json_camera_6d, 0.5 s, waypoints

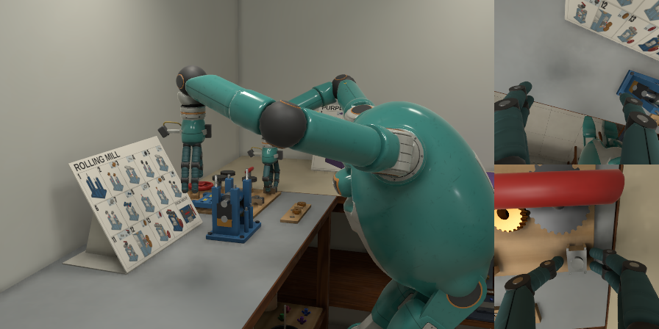R 83 77 2115, 2 97 25, 33 -25 91, 38, tips 0 -28 145, 12 27 147, -12 27 147. L -125 35 1416, 1 98 22, 7 -22 97, 126, tips 0 75 145, 12 -74 147, -12 -74 147. Base. Camera 1369, -1 -98 -22
{"right": {"position": [0.083, 0.077, 2.115], "rotation": [-0.944, -0.067, 0.324, 0.330, -0.245, 0.912], "gripper": 0.038, "thumb": [0.000, -0.028, 0.145], "index": [0.012, 0.027, 0.147], "middle": [-0.012, 0.027, 0.147]}, "left": {"position": [-0.125, 0.035, 1.416], "rotation": [-0.998, -0.009, 0.070, 0.070, -0.216, 0.974], "gripper": 0.126, "thumb": [0.000, 0.075, 0.145], "index": [0.012, -0.074, 0.147], "middle": [-0.012, -0.074, 0.147]}, "base": [0.000, 0.000, 0.000]}

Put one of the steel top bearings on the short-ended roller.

{"right": {"position": [0.083, 0.077, 2.114], "rotation": [-0.944, -0.067, 0.324, 0.330, -0.245, 0.912], "gripper": 0.014, "thumb": [0.000, -0.011, 0.142], "index": [0.012, 0.012, 0.144], "middle": [-0.012, 0.012, 0.144]}, "left": {"position": [-0.125, 0.035, 1.416], "rotation": [-0.998, -0.009, 0.070, 0.070, -0.217, 0.974], "gripper": 0.126, "thumb": [0.000, 0.075, 0.145], "index": [0.012, -0.074, 0.147], "middle": [-0.012, -0.074, 0.147]}, "base": [0.000, 0.000, 0.000]}
